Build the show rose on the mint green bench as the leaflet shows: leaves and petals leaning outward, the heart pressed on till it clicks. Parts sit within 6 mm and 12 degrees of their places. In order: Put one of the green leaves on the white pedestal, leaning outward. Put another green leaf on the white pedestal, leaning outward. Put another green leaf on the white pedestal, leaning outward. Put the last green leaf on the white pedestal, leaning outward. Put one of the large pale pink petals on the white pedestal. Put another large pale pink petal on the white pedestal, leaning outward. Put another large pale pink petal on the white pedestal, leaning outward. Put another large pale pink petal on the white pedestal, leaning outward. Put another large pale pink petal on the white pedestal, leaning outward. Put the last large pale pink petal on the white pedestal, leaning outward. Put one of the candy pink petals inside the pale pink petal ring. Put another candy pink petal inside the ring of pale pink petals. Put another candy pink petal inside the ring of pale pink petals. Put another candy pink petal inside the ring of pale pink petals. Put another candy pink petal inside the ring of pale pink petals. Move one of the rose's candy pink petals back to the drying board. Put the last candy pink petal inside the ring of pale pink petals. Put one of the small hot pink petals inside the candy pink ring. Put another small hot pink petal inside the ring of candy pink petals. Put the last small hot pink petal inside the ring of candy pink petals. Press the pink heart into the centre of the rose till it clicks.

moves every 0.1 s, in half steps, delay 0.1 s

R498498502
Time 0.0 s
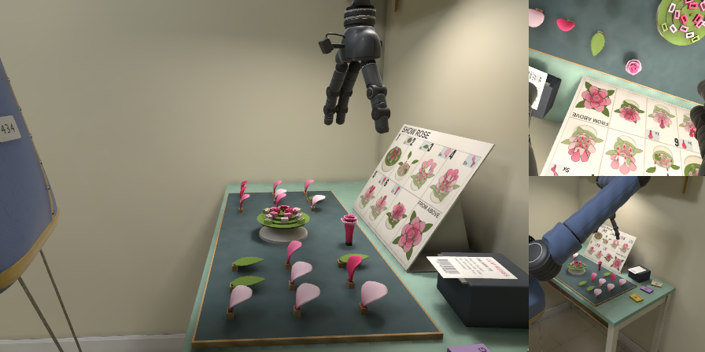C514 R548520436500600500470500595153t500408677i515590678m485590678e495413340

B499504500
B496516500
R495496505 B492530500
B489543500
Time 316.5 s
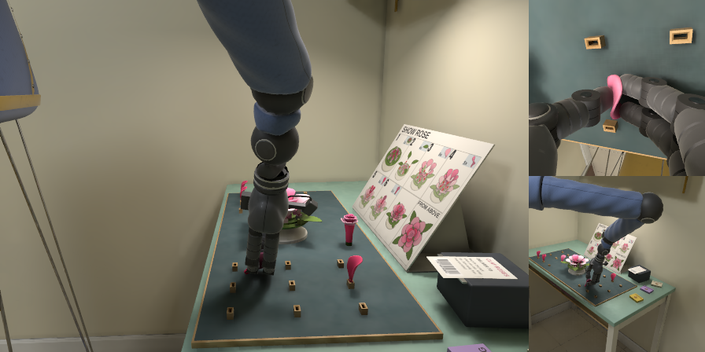C514 R499586414491594533484531406003t500487676i515510678m485514677e475441303

R500502502
hold
R496498499
hold
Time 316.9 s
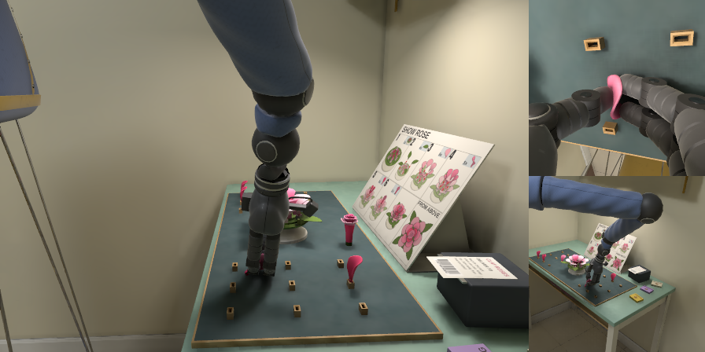C514 R499587414491594533484531406003t500487676i515510678m485514677e475442304

hold
hold
Rt500502500i500497499m500498500
Rt500501500i500499500m500499500
Rt500499500i500502500m500501500
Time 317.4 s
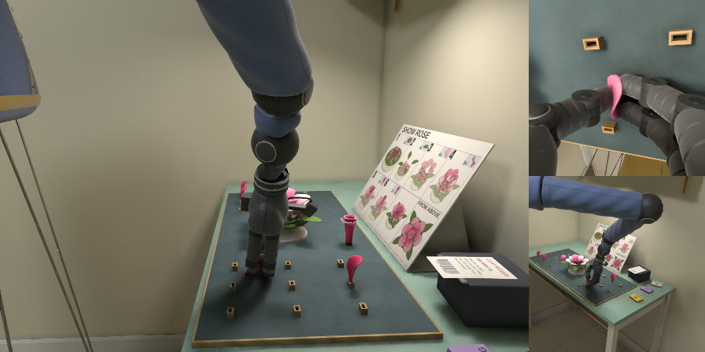C514 R499587414491594533484531406003t500486676i515510678m485514678e475442304

Rt500497500i500503500m500503500
Rt500496500i500504500m500504500
Rt500492500i500511500m500508500
Rt500484500i500518500m500516500
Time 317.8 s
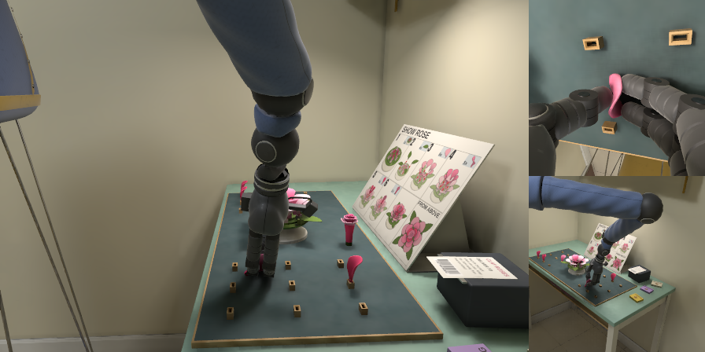C514 R499587414491594533484531406009t500484676i515513678m485516678e475442304

Ri500516500m500513500
Rt500490500i500511500
hold
hold
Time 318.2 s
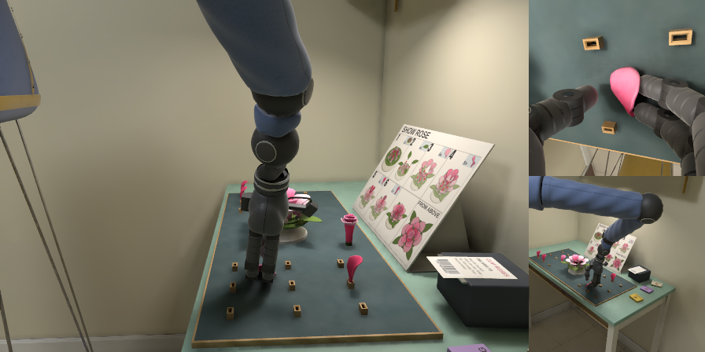C514 R499587414491594533484531406039t500468676i515530678m485530678e475442304

Rm500501500
R498496500
R498496498i500502500
R497494497i500501500e498496498
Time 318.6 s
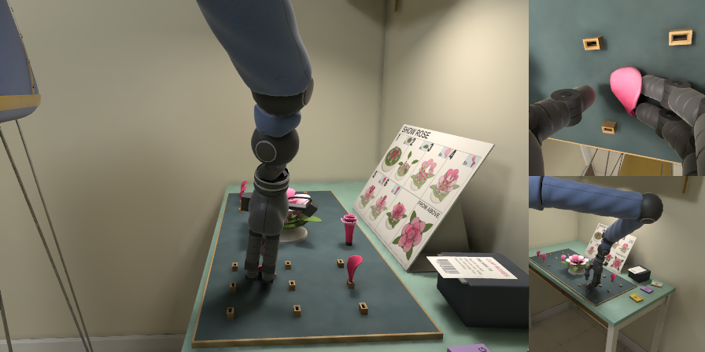C514 R499587414491594533484531406042t500467676i515531678m485531678e475442303

R497494497e497494495
R497492497e497494495
R497494495
R497494495
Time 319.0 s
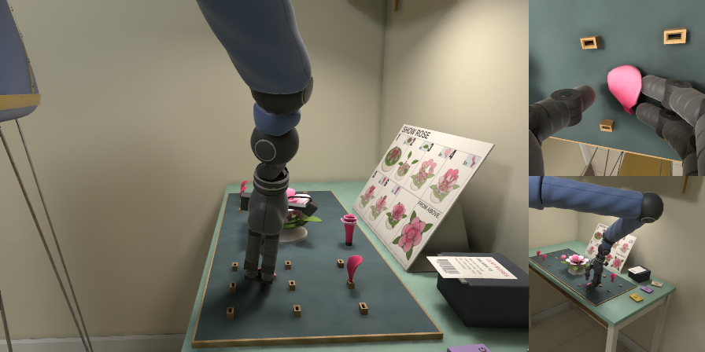C514 R499586413491594533484531406042t500467676i515532678m485532678e475440303

R497494495e492508490
R497492497e487518485
R497492495e487516485
Re490514490
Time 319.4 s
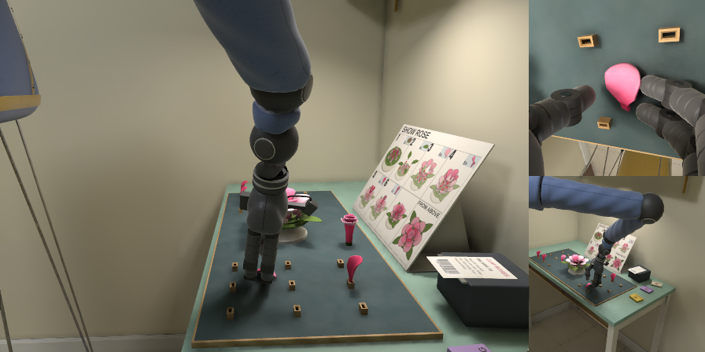C514 R499585412491594533484531406042t500467676i515532678m485532678e473442301

hold
hold
hold
hold
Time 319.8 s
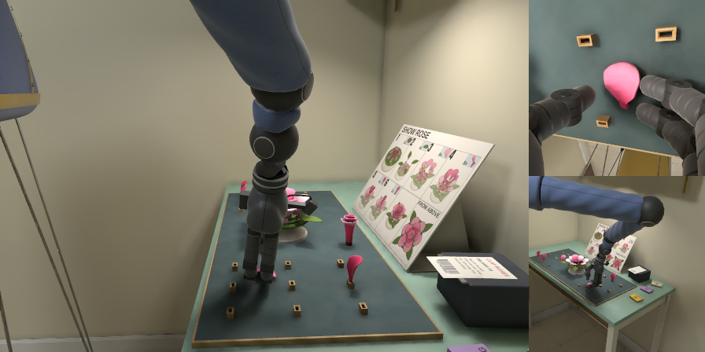C514 R499585411491594533484531406042t500467676i515532678m485532678e472443300

hold
R498494500
R498488500
R496480499
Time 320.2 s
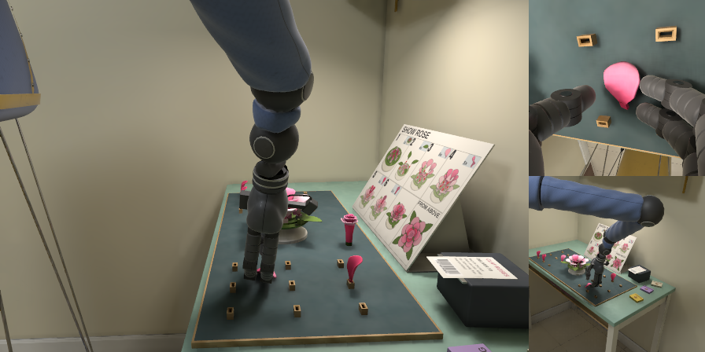C514 R499585411491594533484531406042t500467676i515532678m485532678e472443299

R496472499497502503500
R497462503490504510500
R500454510480506516500
R503454515475506519500e555468569
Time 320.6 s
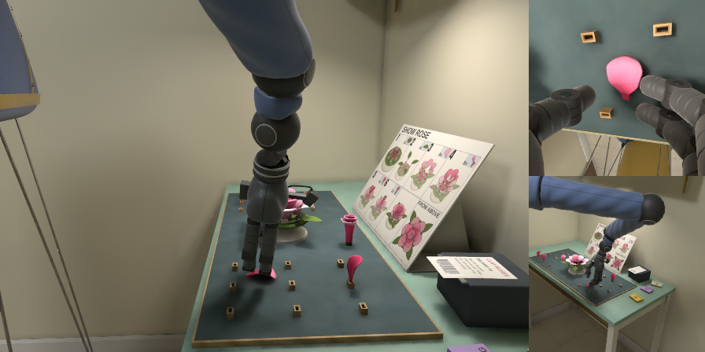C514 R498580410489595531482528406043t500467676i515532678m485532678e472440300

R503462515475504519500e552470572
R502472511480502516500e540478562
R499480506488502510500
hold
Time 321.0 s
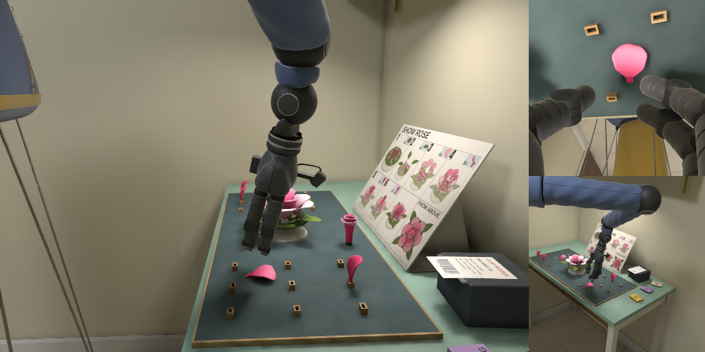C514 R499572412477596516476511404043t500467676i515532678m485532678e482434312

R498496500498500502500
R498496502
hold
hold
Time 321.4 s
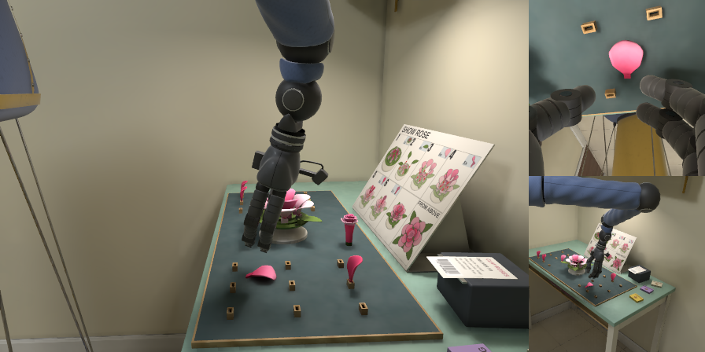C514 R499571412476596514475508403043t500467676i515532678m485532678e483433315

hold
R498498502
hold
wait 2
R497482503498500498500t500497500i500503500m500503500
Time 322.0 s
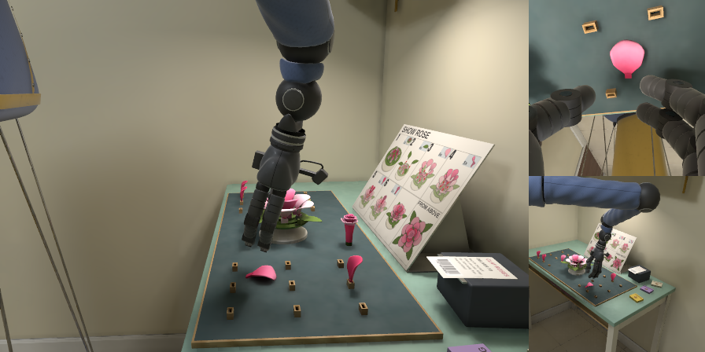C514 R499571413475596514475508403043t500467676i515532678m485532678e483433315

R495462503497500493500
R496436501492508488500
R498422502489520483500
R500438502485544483500e491472486
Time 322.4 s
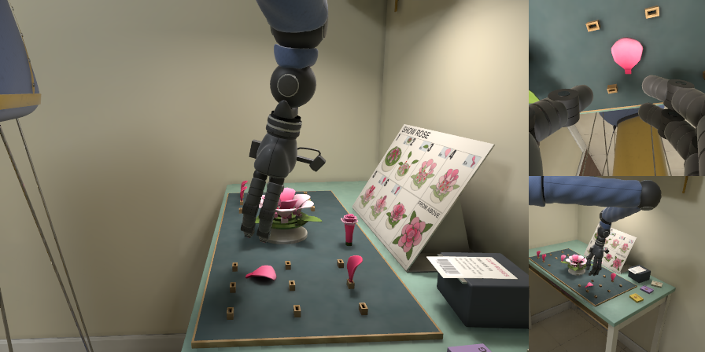C514 R499564413480597512473507404048t500464676i515534678m485534678e482430313

R500468498485566485500e497482497
R504484499482578488500
R506490499482580490500
R506494501481580492500
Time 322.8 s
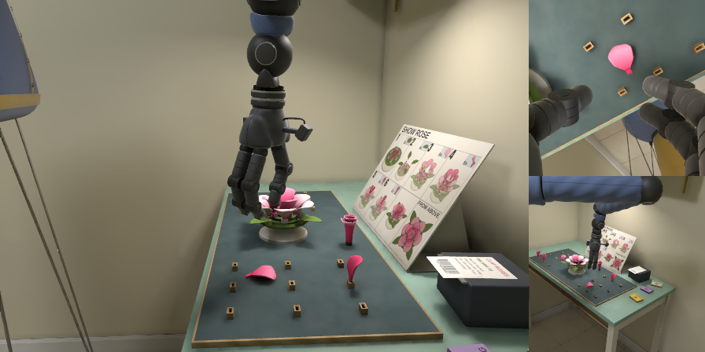C514 R500555412496600506435502424048t500464676i515535678m485535678e481425312

R506494501481580494500e526498542
R504494501480580498500
R506496501480580500500e531492558
R506498501481580504500e530472562
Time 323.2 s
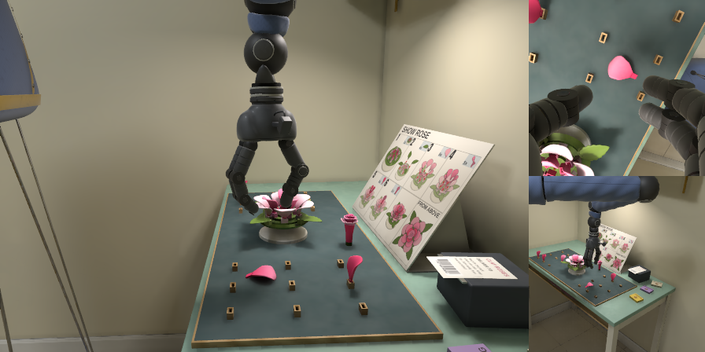C514 R502554411499600494403498474048t500464676i515535678m485535678e486425321

R508498500482580506500e526472561
R510496500482582508500e521470554
R509500498483582511500e515490536
R511498496485580513500e509512516
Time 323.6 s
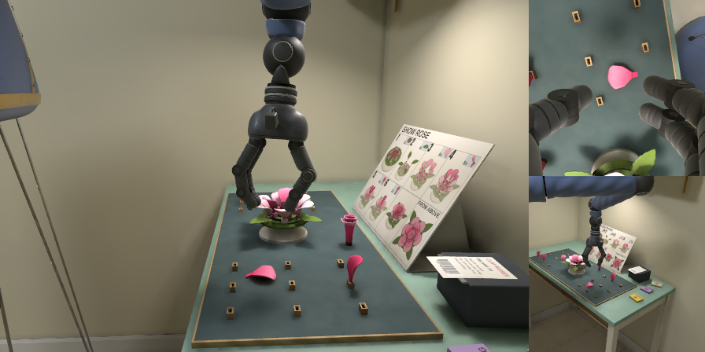C514 R504555411488598484406494534048t500464676i515535678m485535678e492419333

R509502494488580516500e503522503
R509506494490580516500e500508498
R507508495492580519500e496520489
R507518495495574523500e493546474
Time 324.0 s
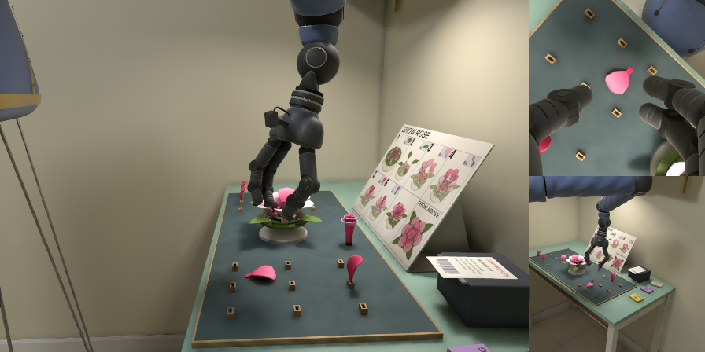C514 R506556410468594489444491582048t500464676i515535678m485535678e493420335

R507538495499568526500e493564476
R507572497500544531500e511580517
R502598498501520533500e527588563
R499592504502506529500
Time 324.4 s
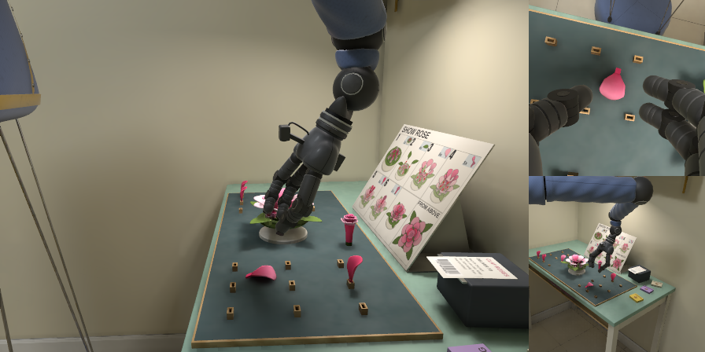C514 R508564409448585505489487599048t500464676i515535678m485535678e493432333

R499566504502504521500
R498540502502502511500
R497518497501500504500
hold
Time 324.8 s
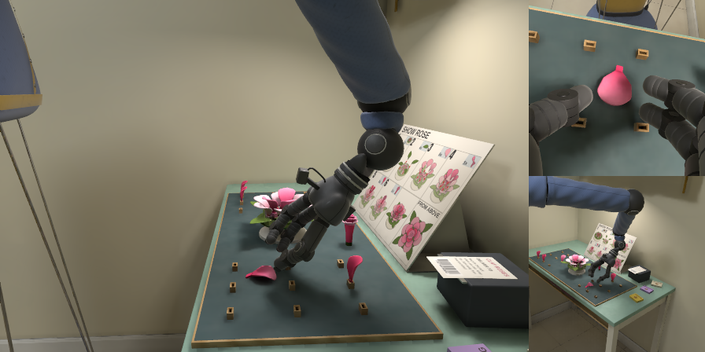C514 R508580409434575509496484599048t500464676i515535678m485535678e497445346

hold
hold
hold
R493504503
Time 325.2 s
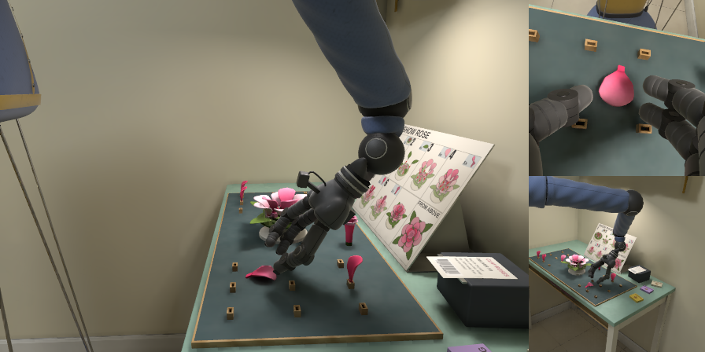C514 R508581409434574509495484599048t500464676i515535678m485535678e497446347

R485510501
R477516501502500500500
R475520503
R476518505502500500500
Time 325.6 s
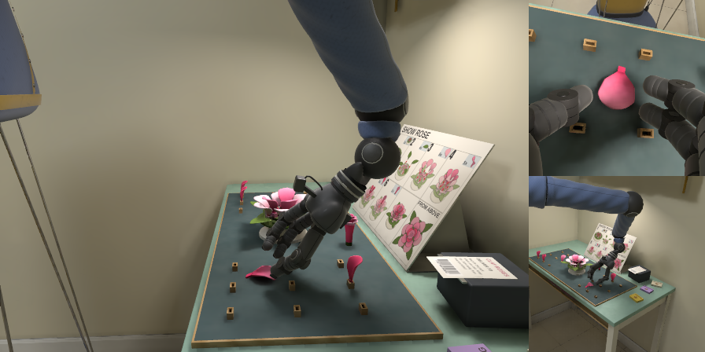C514 R505583409434574509495484599048t500464676i515535678m485535678e496448346

R483512504
R487508505
R487504503
R489502502
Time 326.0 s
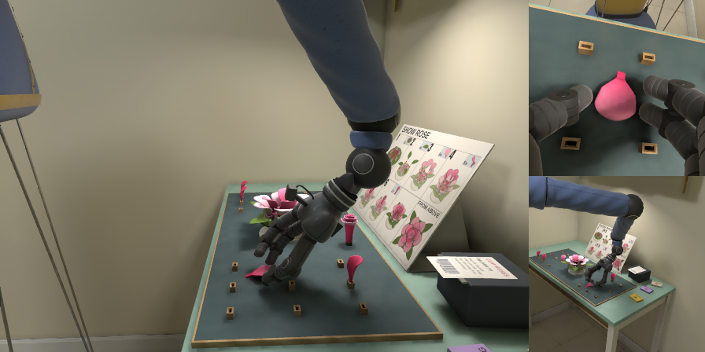C514 R502587410433574510495483598048t500464676i515535678m485535678e496451344

R494500501
hold
hold
R496498501
R496500501
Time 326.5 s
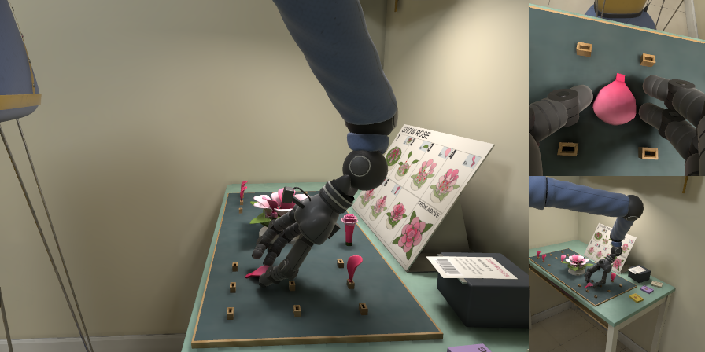C514 R501588410433574510495483598048t500464676i515535678m485535678e495451344

hold
R498498502
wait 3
R498498502
hold
hold
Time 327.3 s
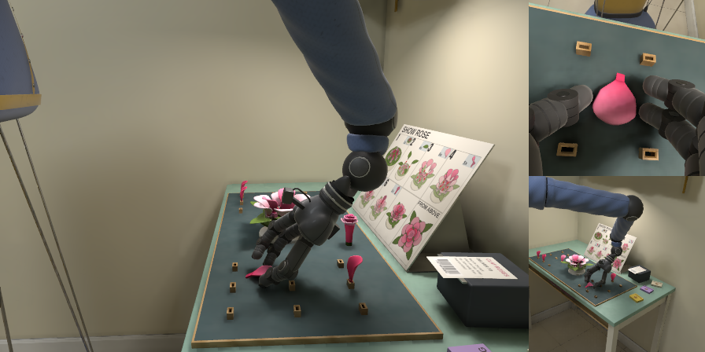C514 R501588410433574510495483598048t500464676i515535678m485535678e495452344

hold
R496498499
hold
hold
Rt500499501
hold
hold
Rt500498500
R496496501
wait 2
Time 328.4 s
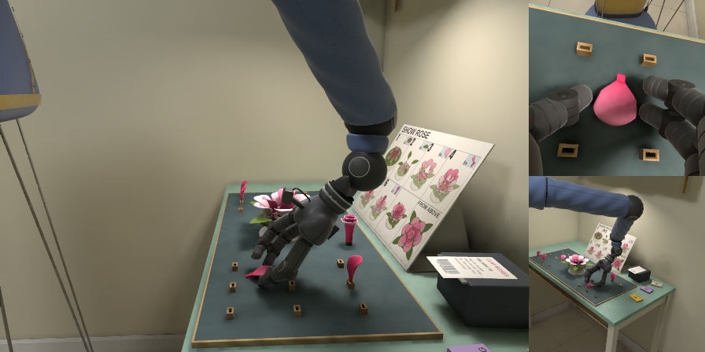C514 R500588410433574510495483598049t500463677i515535678m485535678e495452344

Rt500501500
Rt500501500
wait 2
Rt500505500i500495500m500495500
hold
Rt500505500m500495500
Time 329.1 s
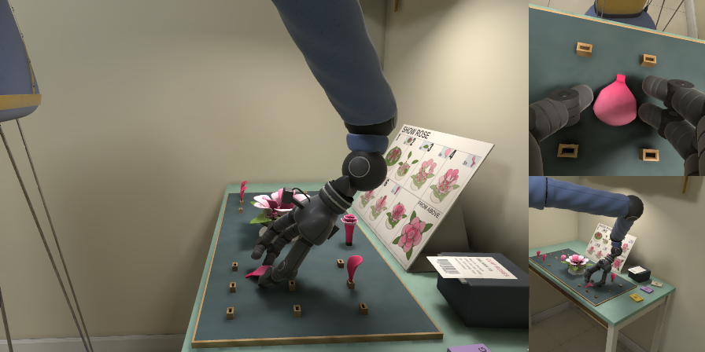C514 R500588410433574510495483598045t500466677i515533678m485533678e495452344

Rt500505500i500495500m500495500
Rt500501500i500500501m500499500
Rt500503499i500499500m500497499
hold
Rt500504499i500498499m500495499
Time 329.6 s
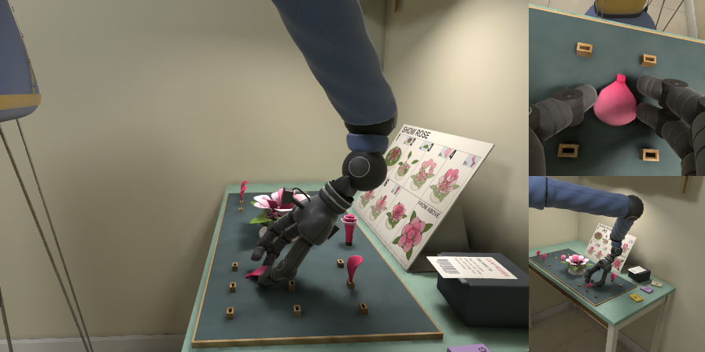C514 R501588410433574510495483598039t500469677i515529678m485531679e495452344

hold
hold
R498494500i500499500
R498490500500500498500
R496484501499500494500
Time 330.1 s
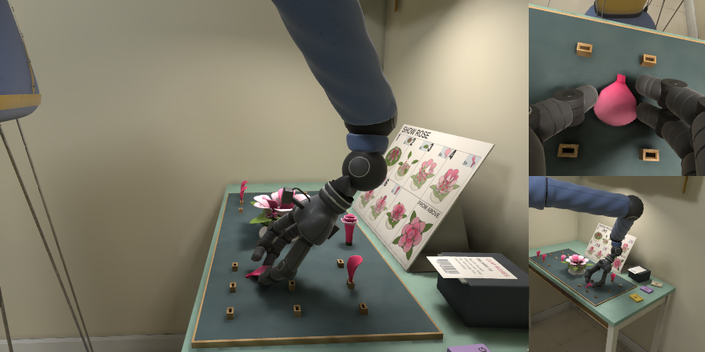C514 R501588410433574510495483598038t500469677i515528677m485531678e495451344

R496474501500500490500
R496454501499498484500e491460463
R496436501499496477500
R496422501496494469500
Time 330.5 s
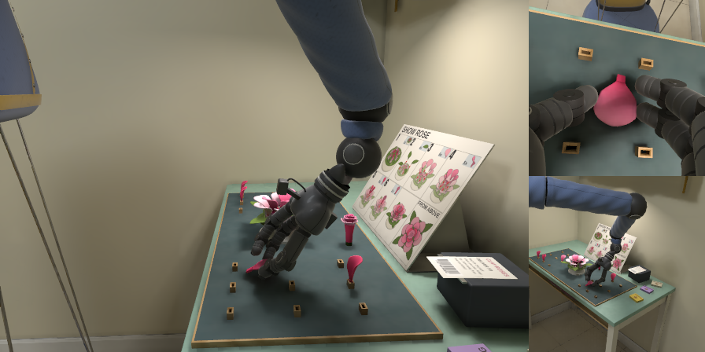C514 R500583410439579509494483598037t500470677i515527678m485531678e494446337

R498422500497494465500
R505440495497492465500
R513466488497492465500e479462463
R517484485497490465500
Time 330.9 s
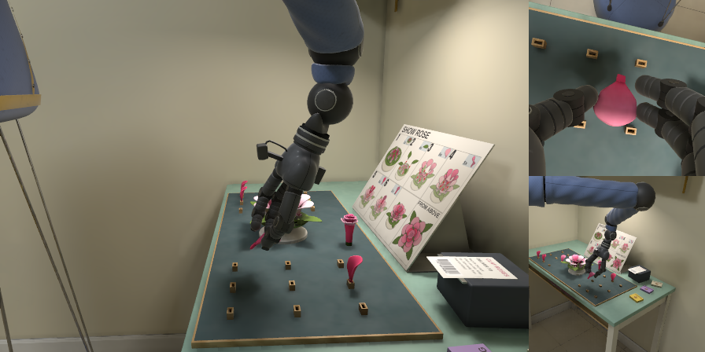C514 R501568409460592505485488598037t500470677i515527678m485531678e488434324

R518492483497490465500
R518496483499492465500
R518496481500494463500
R518498481500494461500
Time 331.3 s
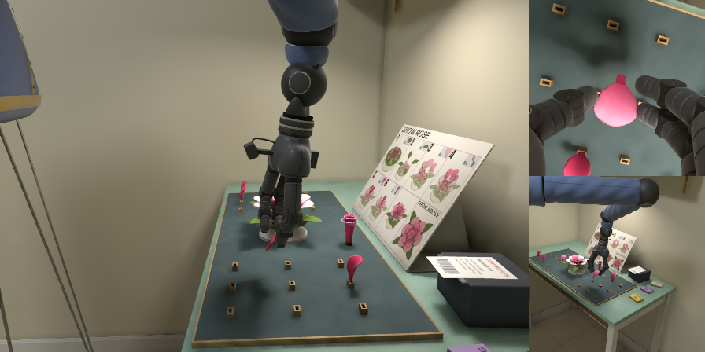C514 R507567405485599502476495597037t500470677i515527678m485531678e484429316

R516500481500494461500
R515510485500494461500e477512464
R513522486500496461500e482520470
R506538491501498467500e484530478
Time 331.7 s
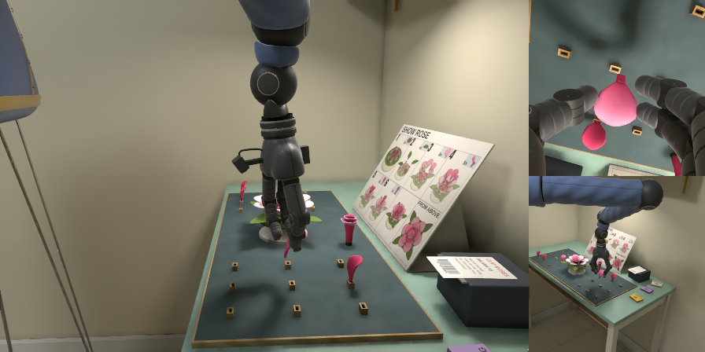C514 R512568401513599502472502596037t500470677i515527678m485531678e479430309

R498546498501500474500
R496536499502500482500
R494520499502500490500e484534478
hold
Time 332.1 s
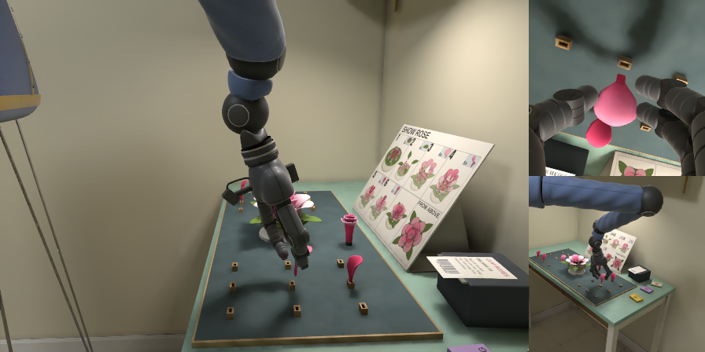C514 R513576400532595502472507596037t500470677i515527678m485531678e478436306

hold
R498498502500500498500
hold
hold
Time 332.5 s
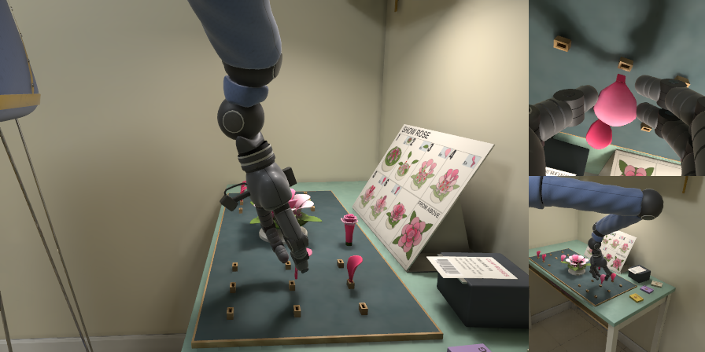C514 R513577400533594503472507596037t500470677i515527678m485531678e476438305

R491498502
R487500503
R487502503
R489504504
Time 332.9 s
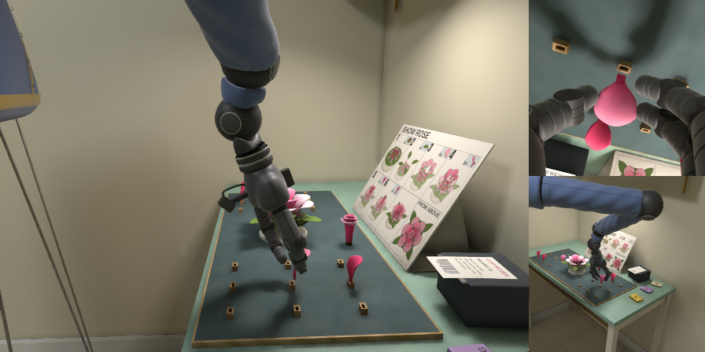C514 R512578400534594503472507596037t500470677i515527678m485531678e476439304

R493508503
R496510501
R498510502
R498510502
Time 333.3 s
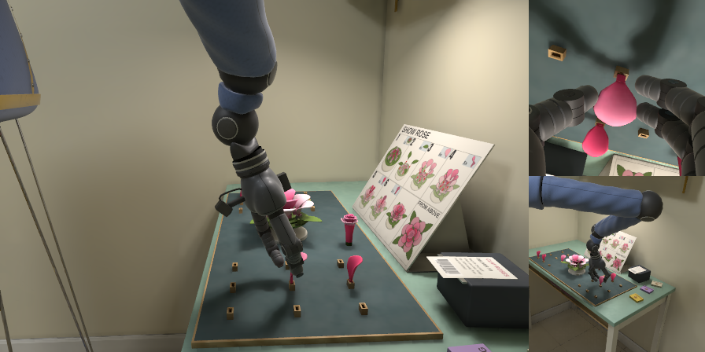C514 R511580400534594503472507596037t500470677i515527678m485531678e476440305

R498508502
R498504502
hold
hold
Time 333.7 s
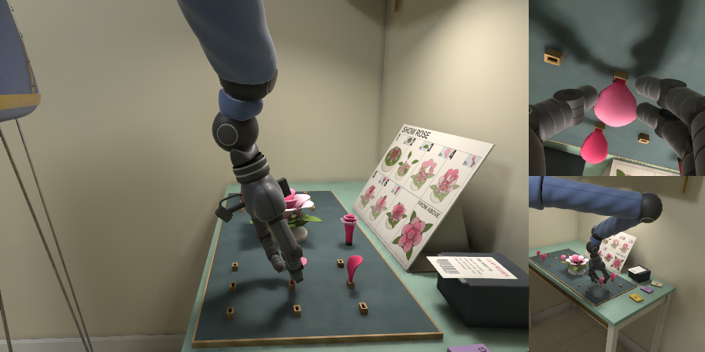C514 R511582400534594503472507596037t500470677i515527678m485531678e477441305

hold
Rt500502500m500497499
Rt500500499m500499500
R497498503t500498500i500502500m500502500
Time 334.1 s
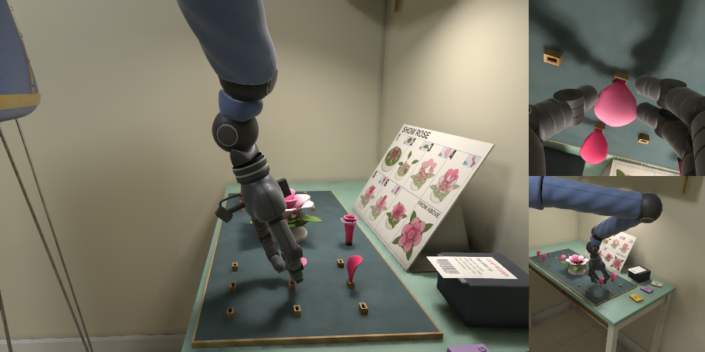C514 R511582400534594503472507596038t500469677i515527678m485531678e477442305

Rt500497500i500503500m500503500
R498496502t500497500i500504500m500503500
Ri500504500
Rm500500499
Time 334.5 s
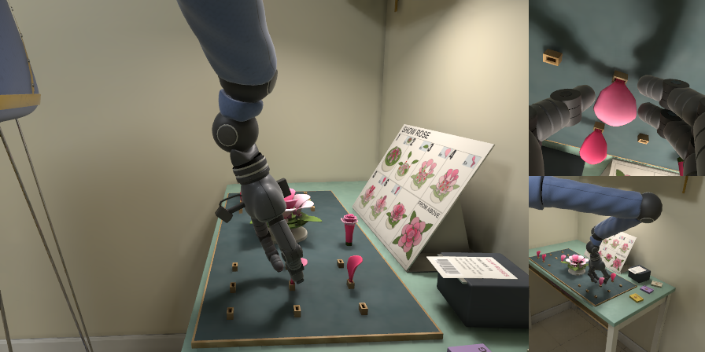C514 R511582400534594503472507596044t500466677i515530678m485534679e477442306

hold
R498496502i500501500m500499500
R494486501
R489472502502500502500
R485450501500500510500e496468491
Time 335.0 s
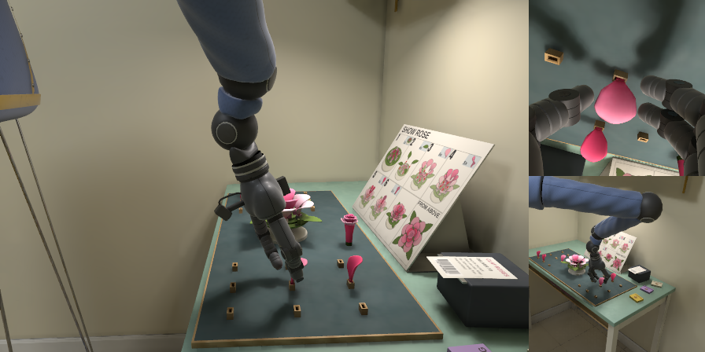C514 R510581400533594503472506596045t500465676i515532678m485533678e476441305

R484436499498500518500
R492444500495500522500
R496464501495500522500
R499482504497500516500
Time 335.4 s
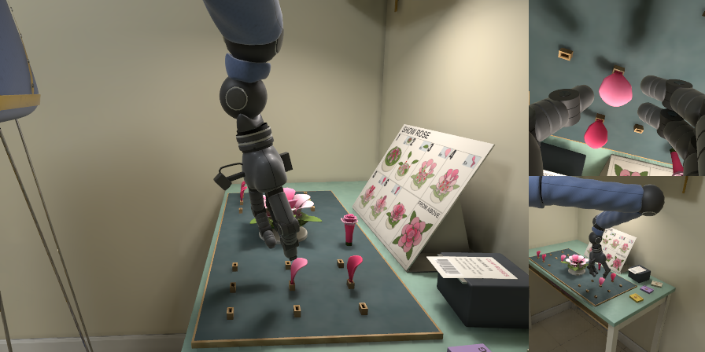C514 R508570400522598503471504596045t500465676i515532678m485533678e476434304

hold
hold
hold
R496492501t500499500i500502500m500501499
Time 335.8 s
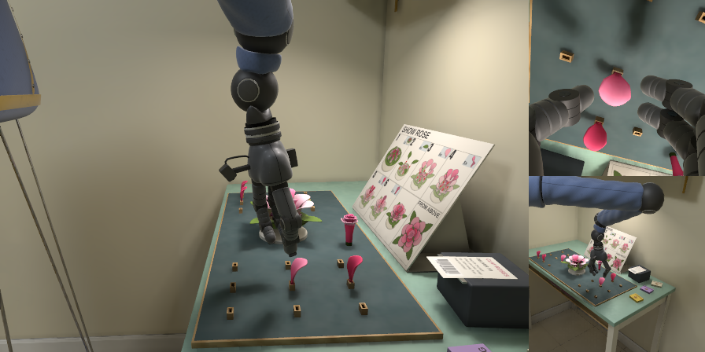C514 R508569400517599502471503596045t500465676i515532678m485533678e477432306

R498488502m500501499
R498476502m500501500
R502462500502504500500
R514450501506526499500
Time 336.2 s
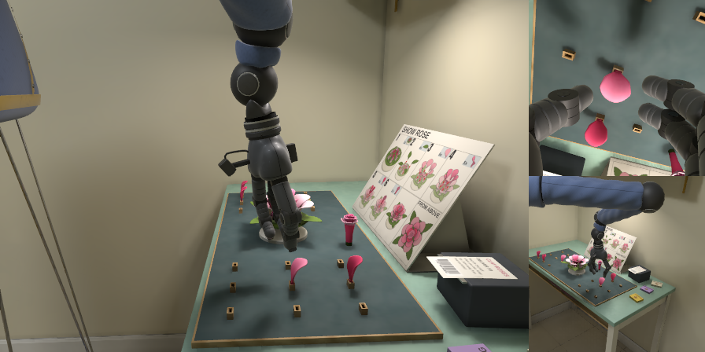C514 R508566400517599502471503596047t500465676i515534678m485534678e477431305

R529452500510550500500e492480490
R539490500513562499500
R540534502511560496500
R524558501507540497500
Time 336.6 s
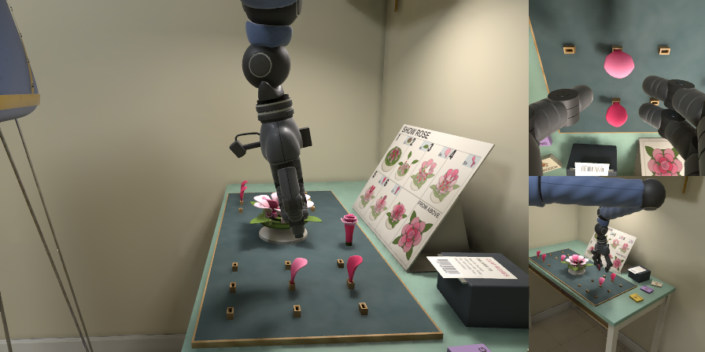C514 R515561400519598503507495600048t500465676i515534678m485534678e475428303

R506556499
R498536500
R496516501
R496504501
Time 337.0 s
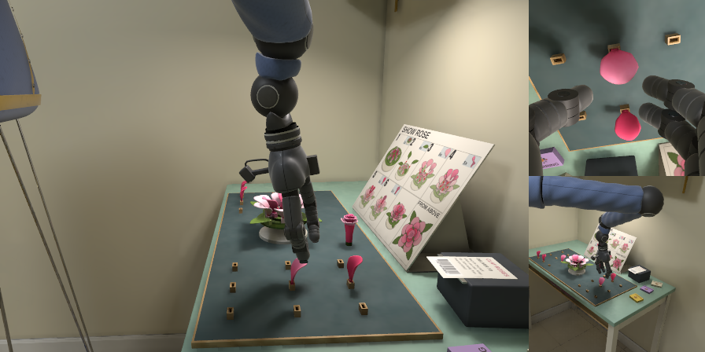C514 R518571400519598503519494598048t500465676i515534678m485534678e477435306

hold
hold
hold
R497504503498500500500
R497512505496500501500e514500519
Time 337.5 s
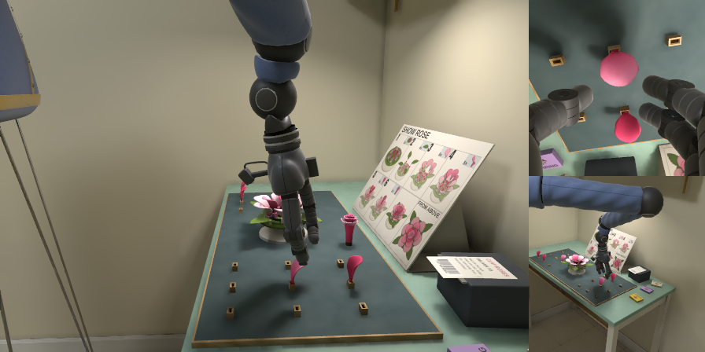C514 R517572400520598503519493598048t500465676i515534678m485534678e477436306

R496520509492500500500
R496524509492500500500
R497524505
R498518502498500500500
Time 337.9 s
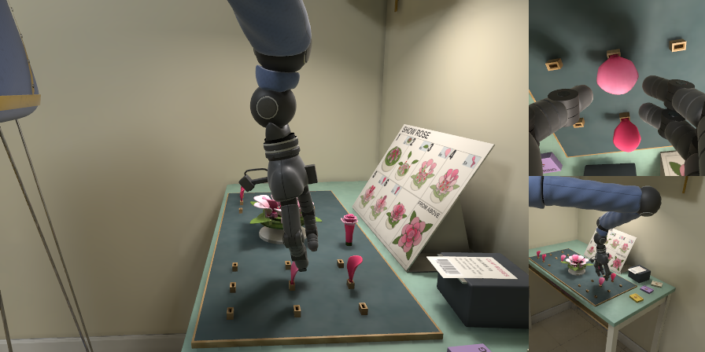C514 R517576401519598498519498598048t500465676i515534678m485534678e481437311

R496510499
R496504501
R498500502
hold
